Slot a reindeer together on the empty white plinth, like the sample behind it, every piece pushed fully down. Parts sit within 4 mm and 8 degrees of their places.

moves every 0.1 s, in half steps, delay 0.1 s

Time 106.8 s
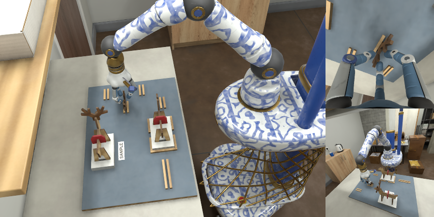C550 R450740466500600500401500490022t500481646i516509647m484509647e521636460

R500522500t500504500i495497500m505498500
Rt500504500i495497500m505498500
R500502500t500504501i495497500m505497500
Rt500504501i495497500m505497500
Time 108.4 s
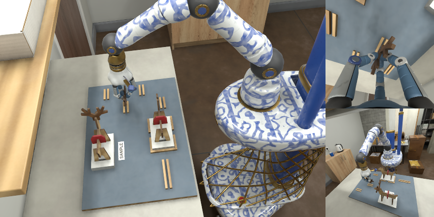C550 R454730463500600499400500508002t500488646i506505646m494505646e527630458

R563420457497574498500
R568422456495578497500
R569426459496580495500
R571432460496582495500
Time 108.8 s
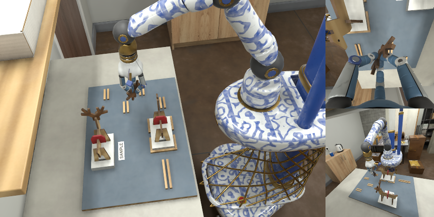C550 R466716455500600497415502553002t500488646i506505646m494505646e539622454

R574440462497582493500
R573448464497580493500
R567462469497574493500
R558478475499566494500
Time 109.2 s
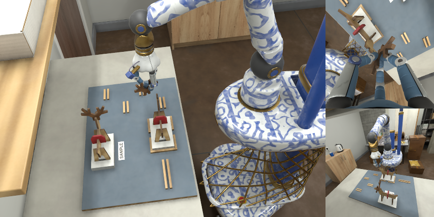C550 R481704447500600494459505591002t500488646i506505646m494505646e556614452

R542496482499548494500
R525508487499528497500
R509508494498512499500
R504502498
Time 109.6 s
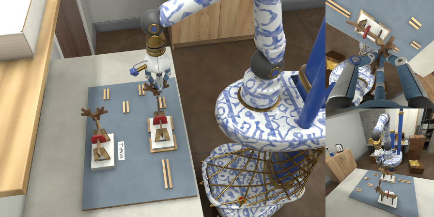C550 R489703443501600493489507599002t500488646i506505646m494505646e564612453

hold
hold
hold
R500504500504500500500
R501506498508502503500
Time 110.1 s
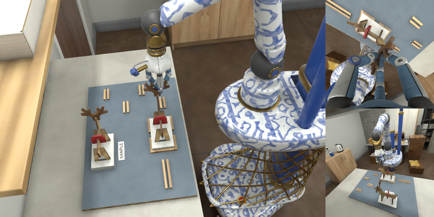C550 R489703443501600493489507599002t500488646i506505646m494505646e565612454

R500510496
R501510498
R500510500
R500510500
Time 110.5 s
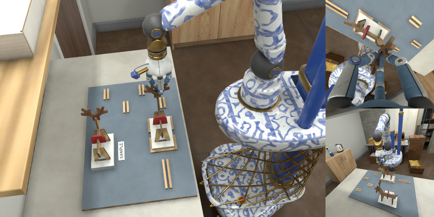C550 R489705443500600496490504599002t500488646i506505646m494505646e565612453

R500512500
R499512502
R499510502
R500510500
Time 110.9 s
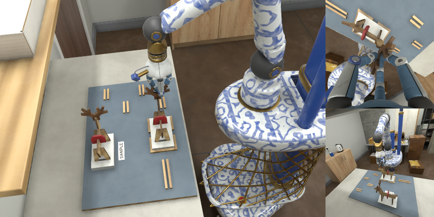C550 R489707443500600496490504599002t500488646i506505646m494505646e564612453

R500510500
R502510501
R502510501
R500510500
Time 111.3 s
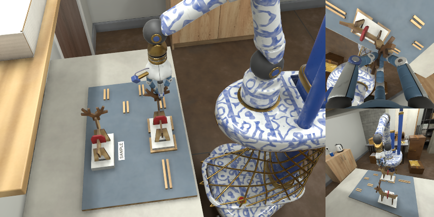C550 R489710443500600496490504599002t500488646i506505646m494505646e563612452

R498510499
R500508500
hold
R500498500
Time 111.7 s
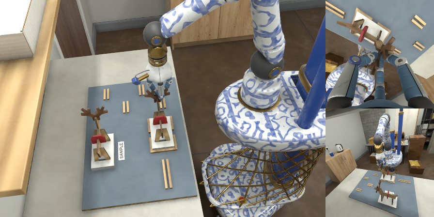C550 R489712443500600496490504599002t500488646i505505646m494505646e562612452

hold
hold
hold
hold
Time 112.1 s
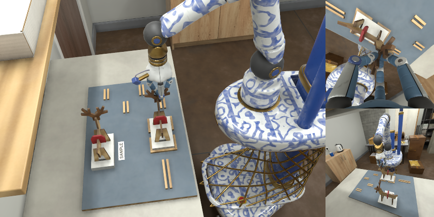C550 R489711443500600496490504599002t500488646i505505646m494505646e562612452

hold
Rt500507497i493495496m507495496
R500498500t500501500i499500500m501500500
Rt500499500i501500500m499500500
Rt500499500i501501500m499501500
Rt500498499i502501499m498501499
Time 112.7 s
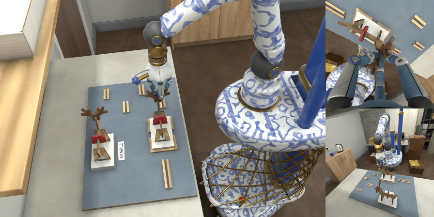C550 R489711443500600496490504599005t500487647i507506647m493506647e562612452

Rt500498499i502501499m498501499
Rt500491499i509504500m491504500
Ri511504501m490504501
Rt500495500i509504501
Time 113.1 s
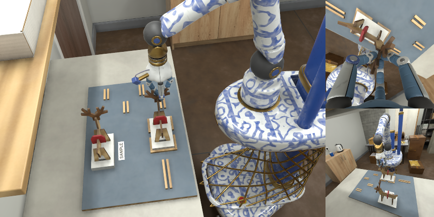C550 R489711443500600496490504599011t500483646i509507646m490507646e562612452

hold
R500490500i503501500m497501500
R500474500
R502454501
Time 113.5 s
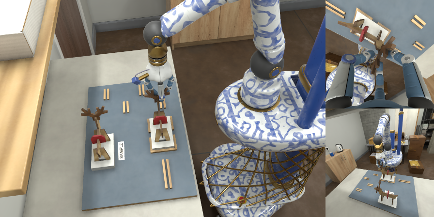C550 R489710443500600496490504599027t500478646i518511647m482511647e563612453

R507436500
R522430495502500501500
R544432487503500499500
R561440479503500499500t500494500i505503500m495503500
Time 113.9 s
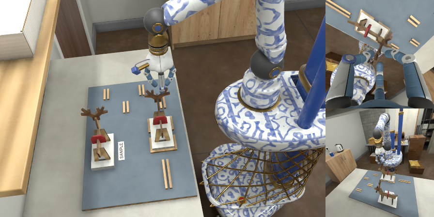C550 R491698442500600497490503599028t500478646i519511647m481511647e569611455

R568450472506500499500t500489500i510506500m490506500
R560466469t500484500i514508500m486508500
R546484472t500482500i516509500m484509500
R528496482501500498500t500485500i514508500m486508500
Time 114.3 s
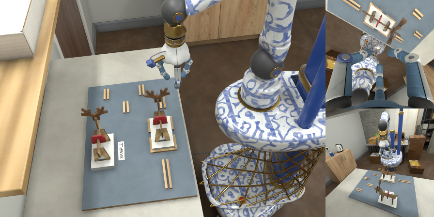C550 R504688437499600500490500599047t500468646i527516647m473515647e582610459

hold
hold
R498500499
hold
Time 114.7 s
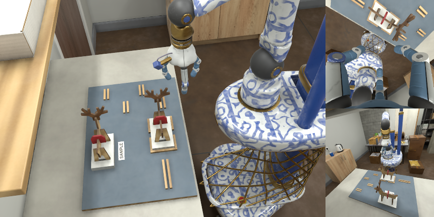C550 R508687435500600500490500599077t500453646i540523647m460523647e584610460

hold
hold
hold
hold
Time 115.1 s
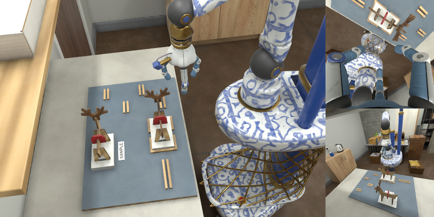C550 R508687434500600500490500599078t500453646i541523647m459523647e584610460

hold
hold
hold
hold
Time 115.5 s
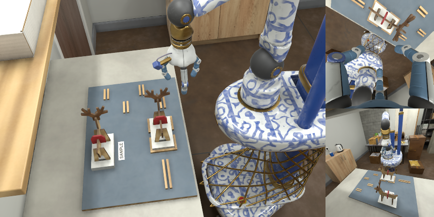C550 R508687434500600500490500599078t500453646i541523647m459523647e584610460

done
